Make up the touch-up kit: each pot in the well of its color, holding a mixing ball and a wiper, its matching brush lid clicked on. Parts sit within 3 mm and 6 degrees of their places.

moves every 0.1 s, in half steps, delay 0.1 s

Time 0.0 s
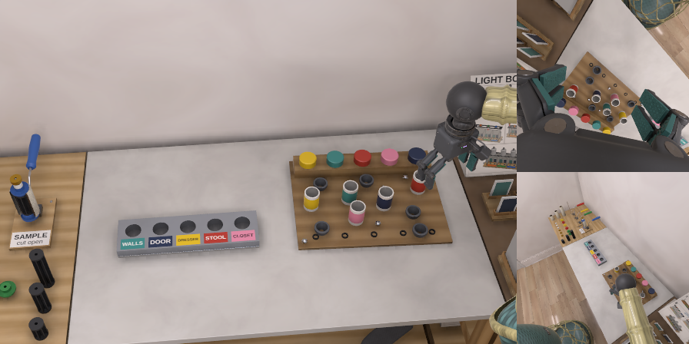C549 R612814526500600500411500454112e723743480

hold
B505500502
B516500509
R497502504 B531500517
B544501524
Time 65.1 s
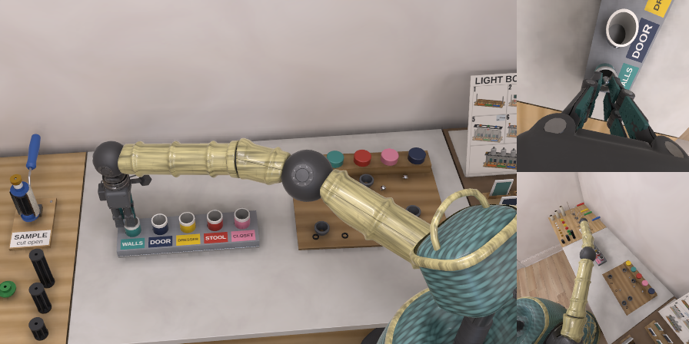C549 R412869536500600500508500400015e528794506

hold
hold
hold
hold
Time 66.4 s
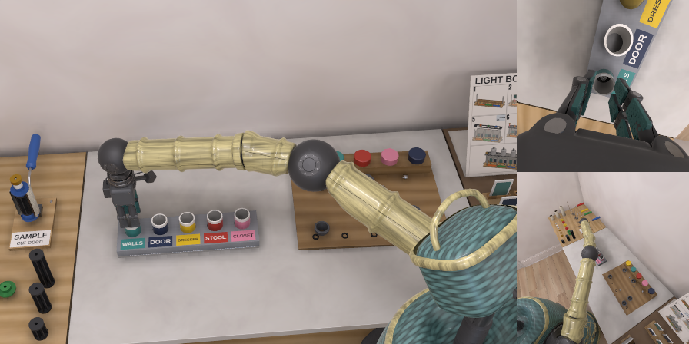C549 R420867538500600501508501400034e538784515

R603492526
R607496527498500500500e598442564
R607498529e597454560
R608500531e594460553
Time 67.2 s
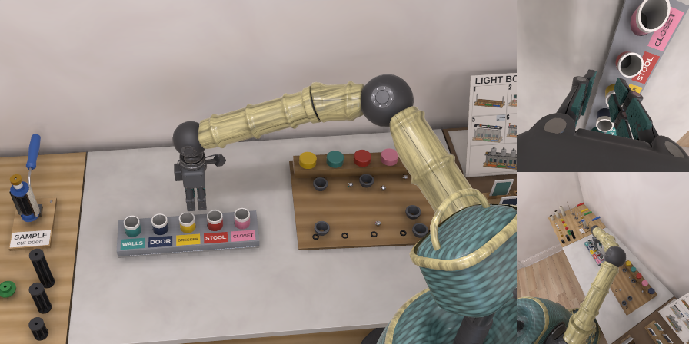C549 R465865550499600501508501400034e579762538

R605500529e592478529
R605500529e593478525
R607500529e593482523
R604498531e594484519
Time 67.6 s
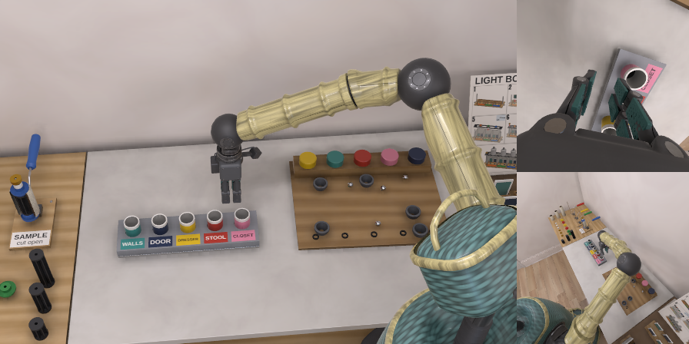C549 R487865557499600500508500400034e600757544

R605500529e595488517
R605498529e595490513
R603500528e594494511
R605500529e596496507
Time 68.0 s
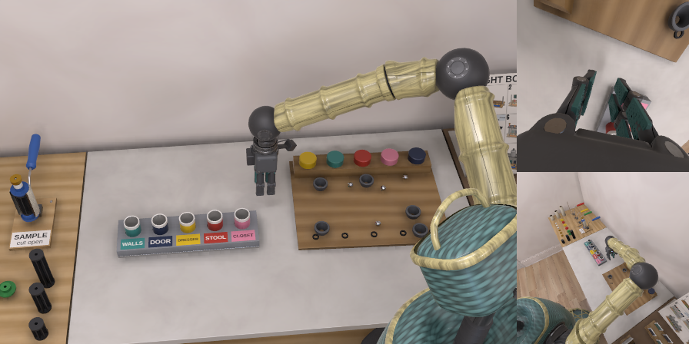C549 R510865563499600500508500400034e621755547

R605500529e597498505
R603498528e595502501
R603500528e596506499
R603504528
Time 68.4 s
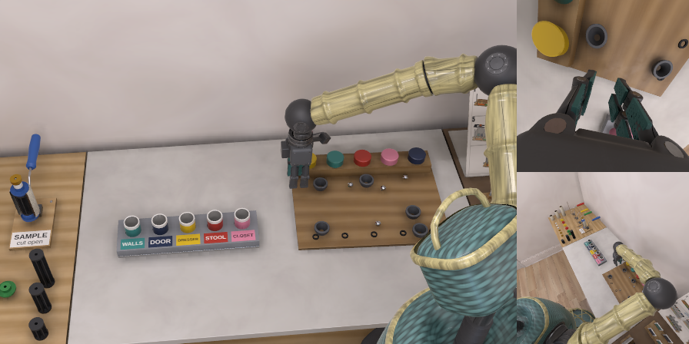C549 R533865570499600500508500400034e643756547

R603508528
R597514527e587518493
R585520523e578526496
R568530520
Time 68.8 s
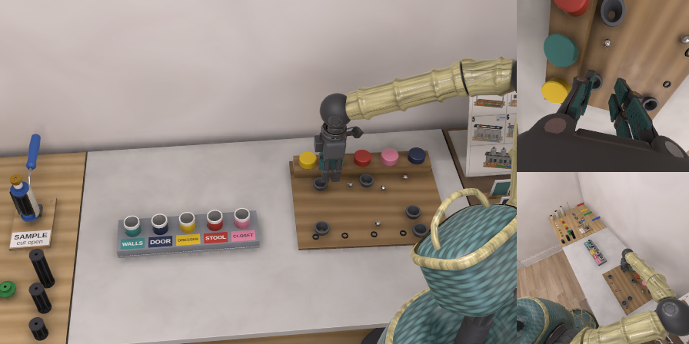C549 R555868576500600500508500400034e663760546

R546534514
R523528506
R508518499500500500500
R500510498
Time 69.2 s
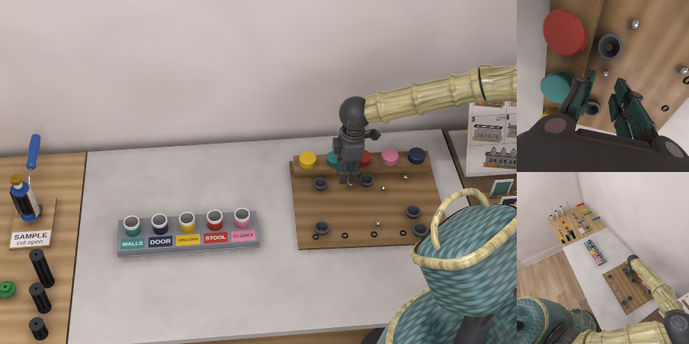C549 R564874579500600500508500400034e667763546

hold
hold
hold
hold
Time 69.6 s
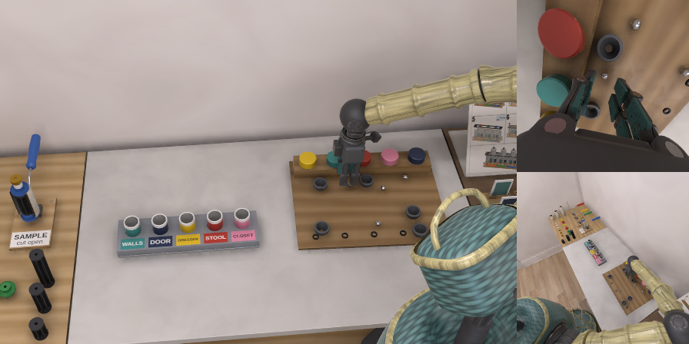C549 R564875579500600500508500400034e667763546

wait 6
R498508500
R498518500
R498530500
R498536500
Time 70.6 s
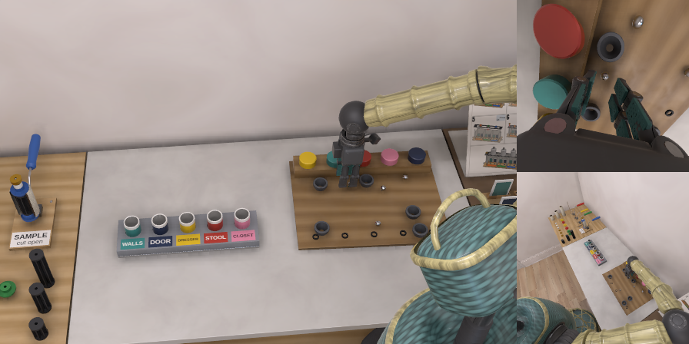C549 R564879579500600500508500400034e665764547

R498528500e494516509
R500518498500500500478
R500508498
R500504498
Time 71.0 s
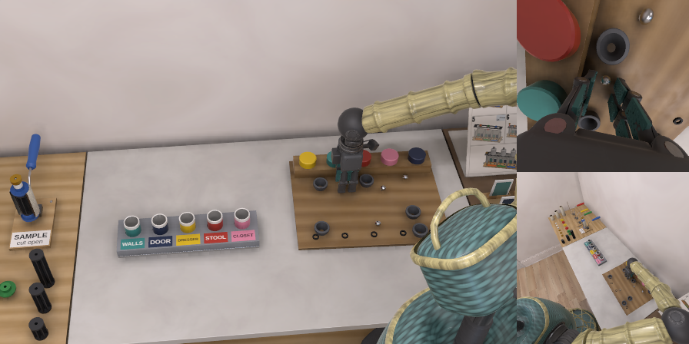C549 R564884579500600500508500400015e664766549

hold
hold
R500500500
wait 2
R498488500
R498470500
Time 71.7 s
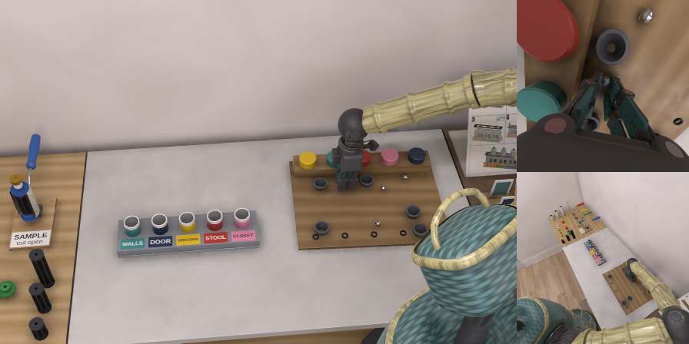C549 R564884579500600500508500400015e664766548

R489444496
R475424490e496470487
R450422483e473468491
R427434477e446464494
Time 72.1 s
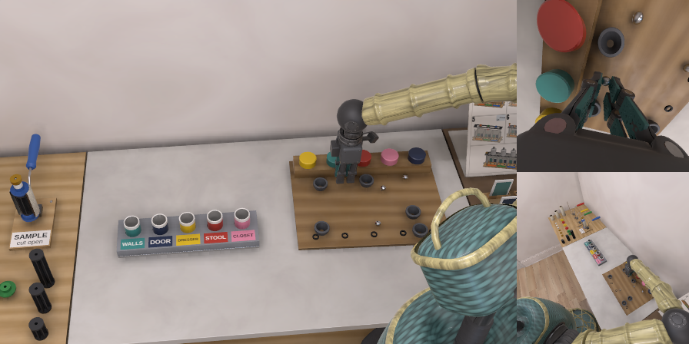C549 R560871578500600500508500400015e663760546

R408452471e421468500
R398468468e410474502
R396484467e406484506
R396494467e404490503
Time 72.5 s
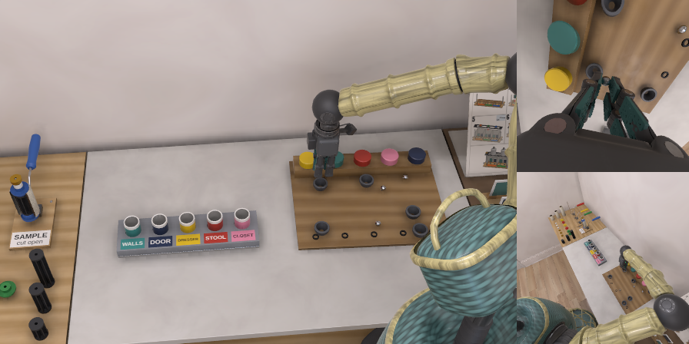C549 R540861571500600500508500400015e644754546

R396498467e402494501
R396500467500500500500e403498499
R394498467e403502497
R396500467e404506493
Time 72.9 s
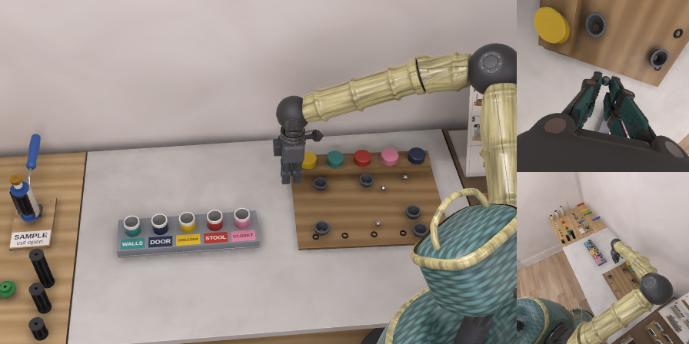C549 R517861564501600500508500400015e622753546

R396500467e404506489
R396500469e407508485
R396500467e405512483
R396500467e408514480
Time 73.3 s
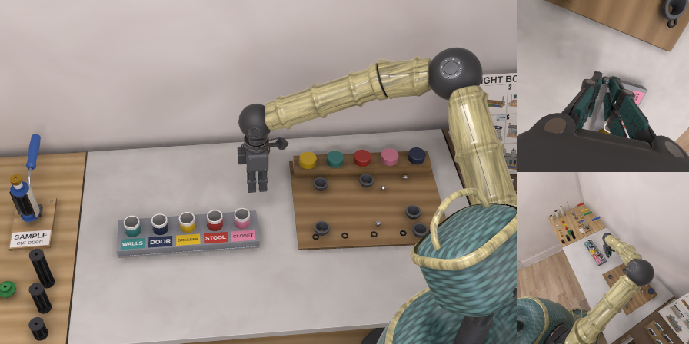C549 R494861557501600499508499400015e601755543

R394500467e407518477
R394500469e407522475
R394500469e408524471
R396500467e410528468
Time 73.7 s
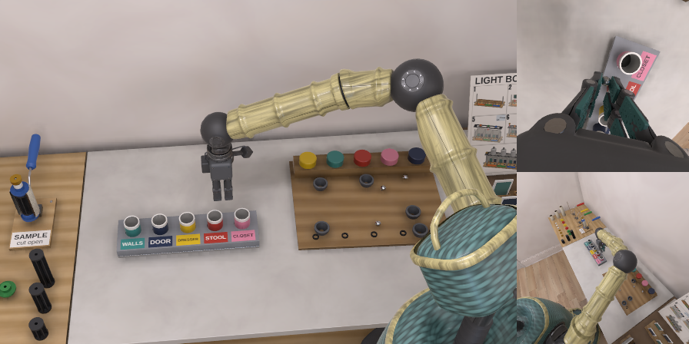C549 R471861550501600499508499400015e579760537

R396500467e411530464
R396498469e410532460
R402500470e414536458
R408500471e420538457
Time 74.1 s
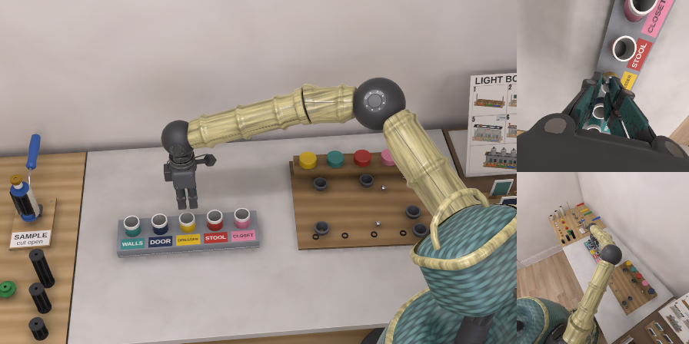C549 R448861542501600499508499400015e560768528

R421500476e434536462
R438500481
R461500489
R477498494
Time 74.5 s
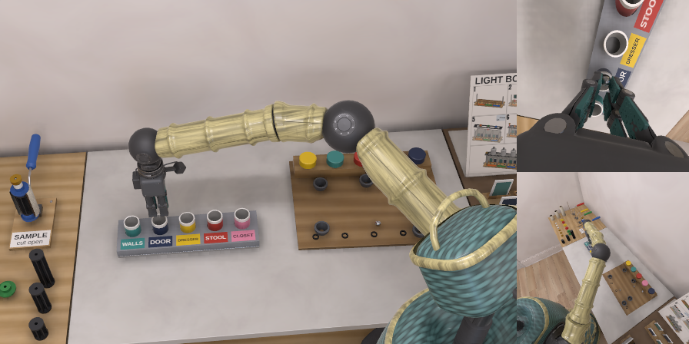C549 R432861537501600499508499400015e547774521

hold
R498500500
hold
hold
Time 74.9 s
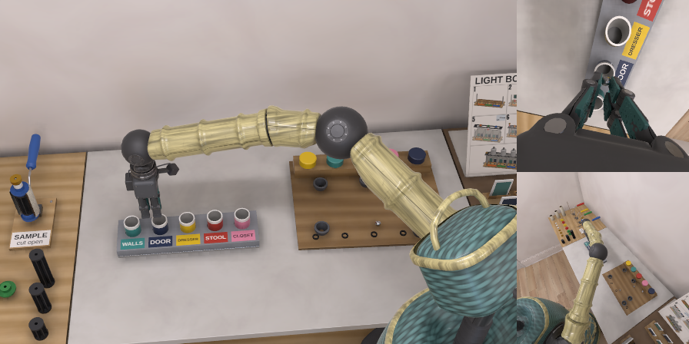C549 R430861537500600499508499400015e546775520

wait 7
R500510500
R500520500
R500528500
R500530502502500500500
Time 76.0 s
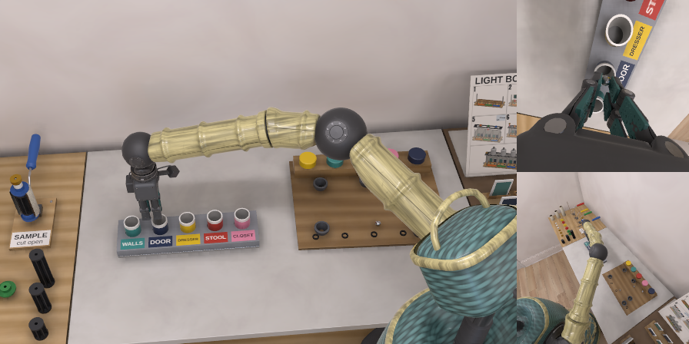C549 R430865537500600499508499400015e546776520

R500526500
R500518498
hold
R502502500500500500519
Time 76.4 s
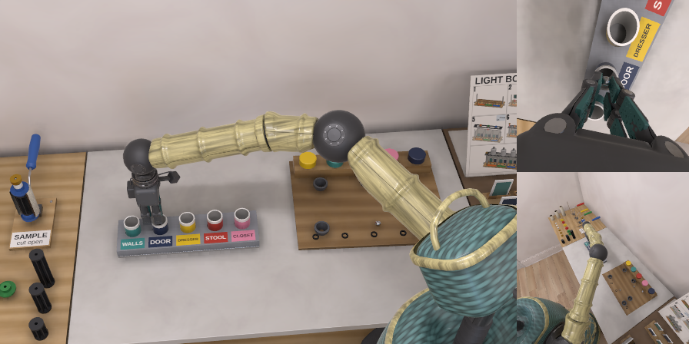C549 R430869537500600500508500400015e545778520

hold
hold
hold
hold
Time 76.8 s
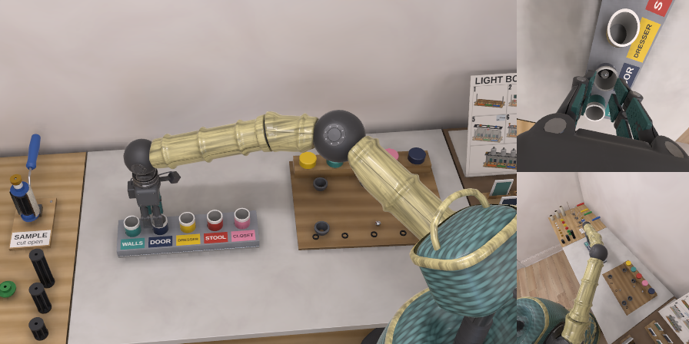C549 R430869537500600500508500400034e545778520

hold
hold
hold
R508490499500502500500
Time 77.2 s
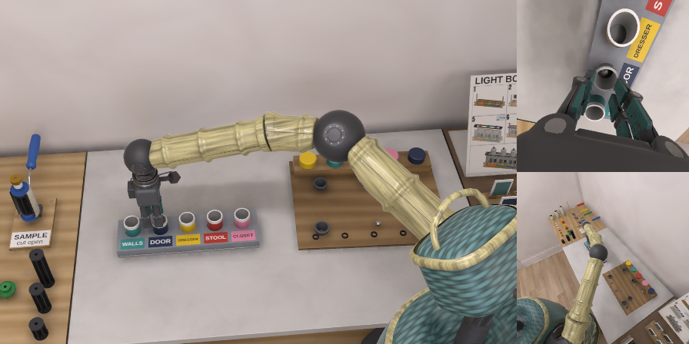C549 R430869537500600500508500400034e545778520

R524484500500506500500
R554482504500514500500e550462529
R582486507500522500500
R602490508498526500500
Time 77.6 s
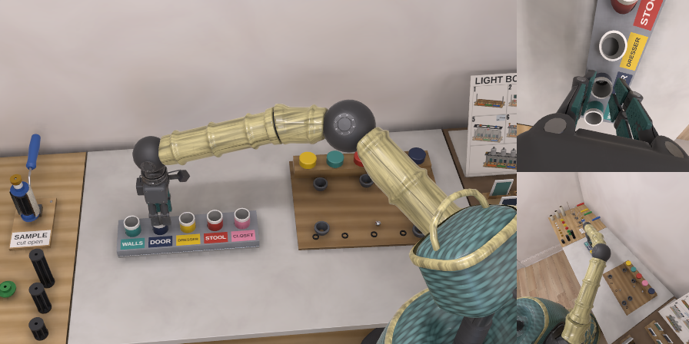C549 R441866538500600501498501400034e555770525

R613492506498528500500
R615496506498530500500e594442531
R614498508498530500500e591448526
R614500508498530498500e590450520
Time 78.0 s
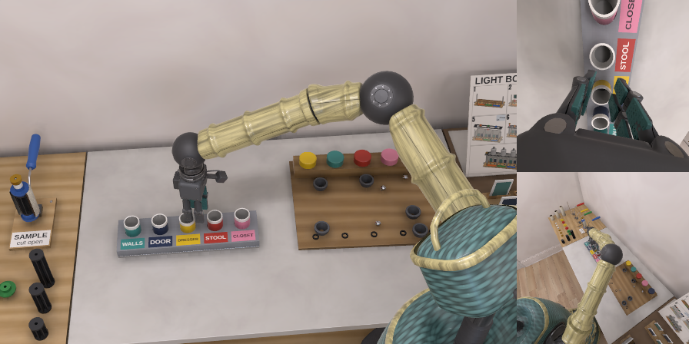C549 R465865539499600500477500403034e575756532

R615498506498530498500e587452515
R613500506500530498500e586454509
R614500508500530498500e586454505
R614500508498530498500e585458503
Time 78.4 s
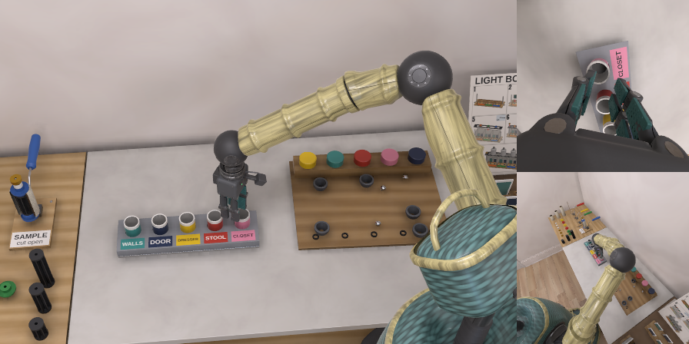C549 R490865541499600501456500410034e594746534

R614498508498530498500e585460501
R615500506498530498500e586462497
R615500506500530500500e587466493
R610498507500530500500e585468491
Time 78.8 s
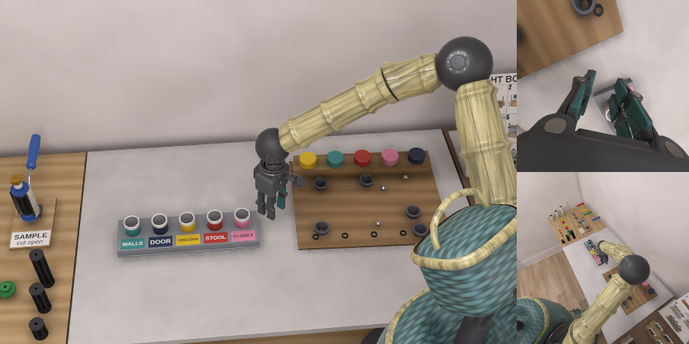C549 R515865543499600500436500423034e613737534

R612498508498530498500e583470488
R614500508498530498500e584472484
R612500508500530498500e586476483
R613498506500530498500e587478481
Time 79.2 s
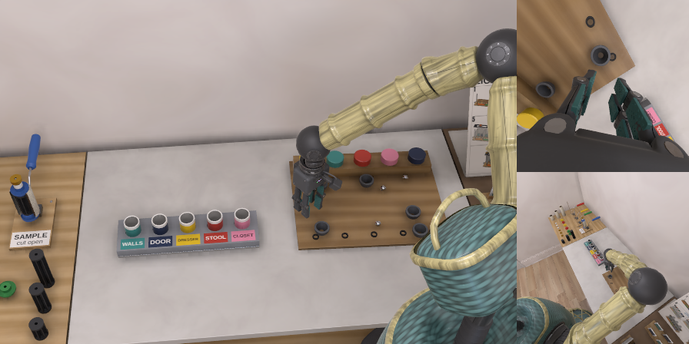C549 R539865544499600500421499439034e632731531

R613500506500530498500e587480477
R610502507498530498500e584484474
R610506507498530498500e580486474
R606512507500528498500e573490476
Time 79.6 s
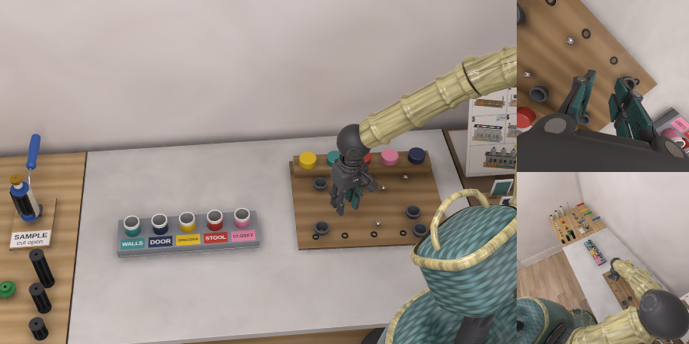C549 R564866546499600500409499459034e652727525

R596520507500526498500e560494480
R576530505500520498500e539500489
R554534506500514498500e517504497
R528530503500508498500e497504504
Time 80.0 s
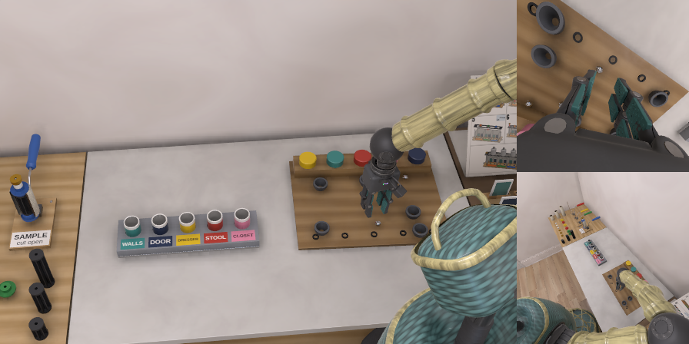C549 R581872547499600500404499473034e662728523

R510520502500504498500e489504506
R502510500e489502504
Re496500501
R500500500
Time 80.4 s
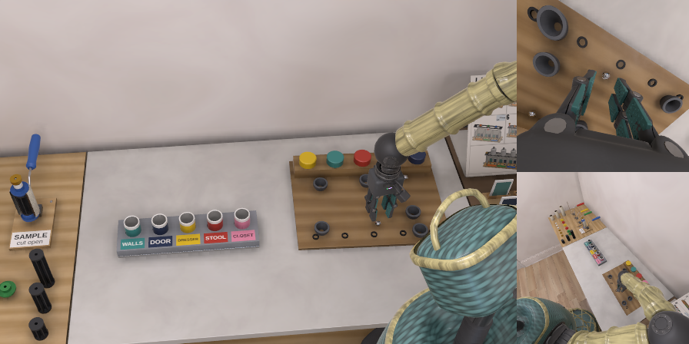C549 R583875547500600500403500475034e661728524

hold
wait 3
R498508500
R496520499
R496532499
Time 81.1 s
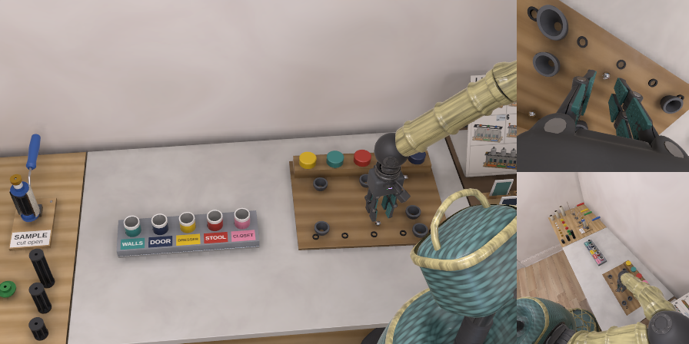C549 R583876547500600500403500475034e659729525

R498536500
R498528498e483512515
R498518498
hold
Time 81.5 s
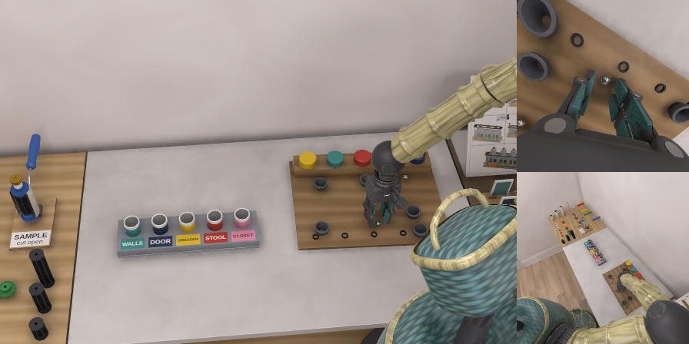C549 R582883547500600500403500475034e655731528

hold
R500500500500500500478
hold
hold
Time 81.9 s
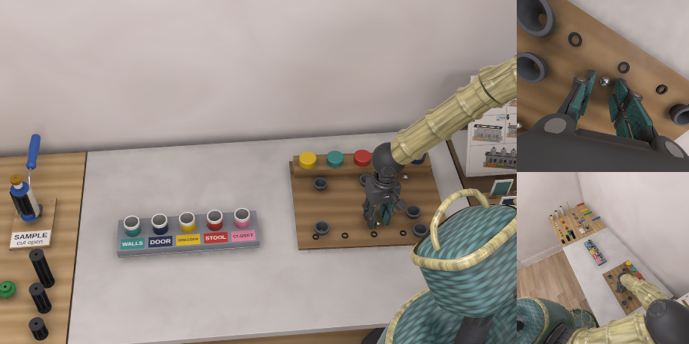C549 R582884547500600500403500475030e654731528

hold
hold
hold
R500488498
R498472498
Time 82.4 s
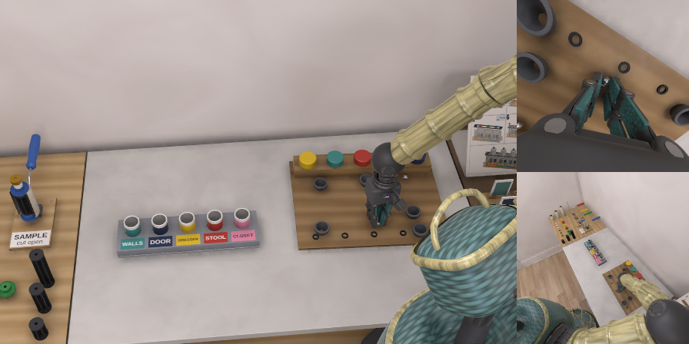C549 R582884547500600500403500475015e655731528

R490448498500498500500e528484479
R478430498500494500500e531482475
R454426498500486500500e511484482
R428434495500478500500e485490495
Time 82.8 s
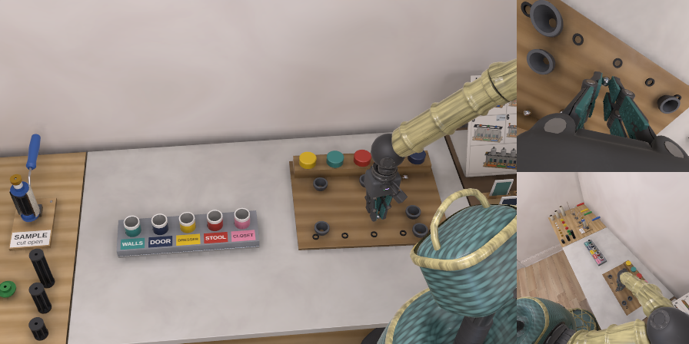C549 R579871547500600500404499472015e660727523

R408450494500472498500e458498509
R401468495500470498500
R396482494500468500500
R394492493500468502500e424516527
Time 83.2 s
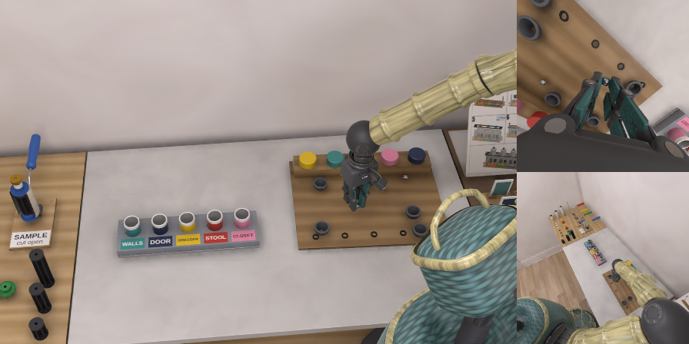C549 R559861546501600500412501452015e647727526

R394498493500468502500e424522529
R395500496500468502500e422524525
R394500493500468502500e419524522
R394502493500468502500e419526520
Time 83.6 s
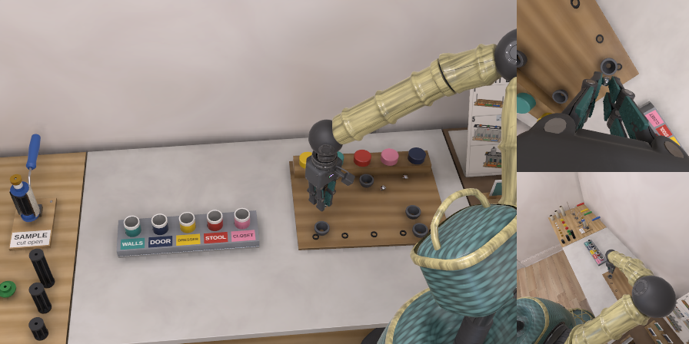C549 R536861544501600500426500432015e629732531

R394502493500468502500e418528516
R394502493502468502500e420532514
R394500493502468502500e421534512
R394500493500468500500e419534508
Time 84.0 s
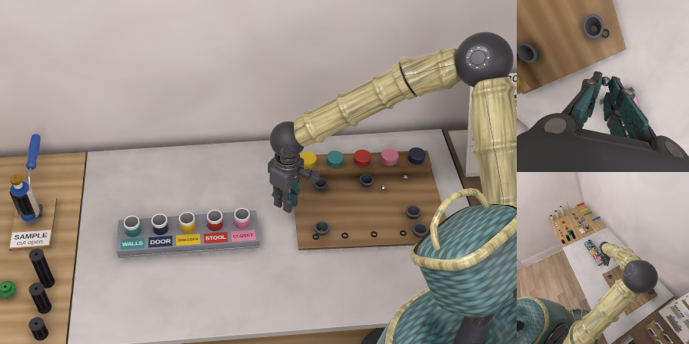C549 R512861543500600500445500417015e611738534

R396500494500468500500e420536506
R393500495502468502500e420538504
R393500495502468502500e421540500
R394500493500468502500
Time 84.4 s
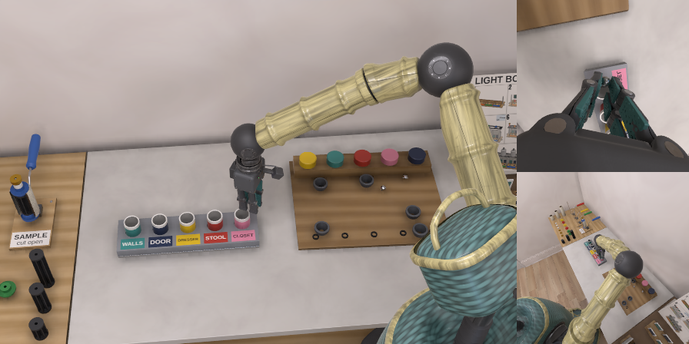C549 R489861541501600500467500406015e592747534

R394500493500468502500
R395500496502470502500
R401500495502470502500e423546488
R409500496502472502500e431546488
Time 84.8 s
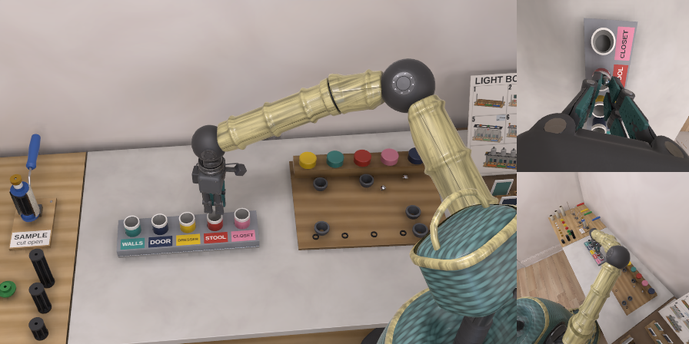C549 R466861540501600499490499401015e574757532

R425502497502478502500e442538486
R440500497502482500500e452532485
R460498499502488500500
R478500500502494502500
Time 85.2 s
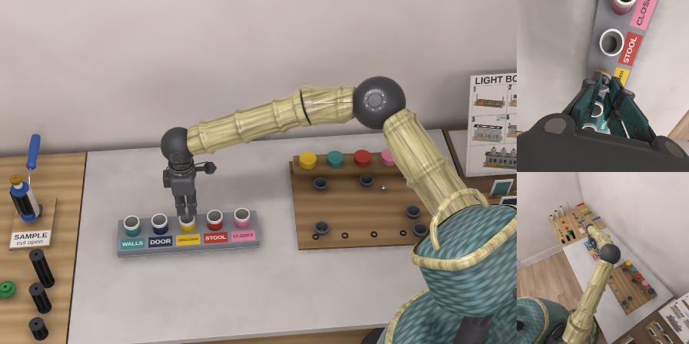C549 R451861539501600500506500400015e563764529

R490500500
hold
R500500500500500500500
hold
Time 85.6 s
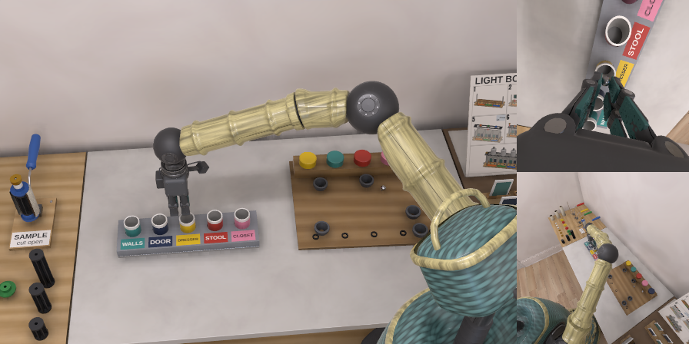C549 R449861539500600500508500400015e563764529

hold
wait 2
R500508500
R500518500
R500528498
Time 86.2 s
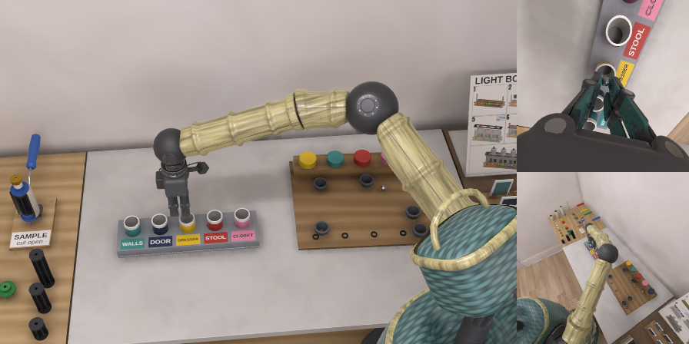C549 R449863539500600500508500400015e562765529

R500532498
R500526498
R500516500
R500508500
